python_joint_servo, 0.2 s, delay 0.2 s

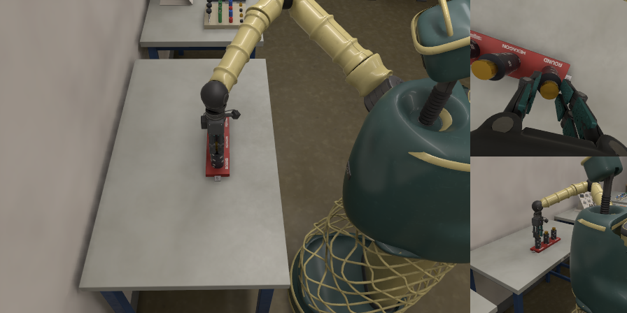R joints 120 41 61 118 -74 -73 -119, 642 -126 129, 0 1 -100, -13 99 0, 38. Torso joints 613. Base. Camera 509 769 1153, 5 -64 -77, -100 -8 1
arm.servo_j([2.096, 0.722, 1.058, 2.051, -1.285, -1.266, -2.085])
arm.gripper.move(0.038)
torso.move(0.613)
base.move(0.000, 0.000, 0.000)

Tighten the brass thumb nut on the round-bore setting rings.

arm.servo_j([2.054, 0.740, 1.108, 2.052, -1.307, -1.301, -2.609])
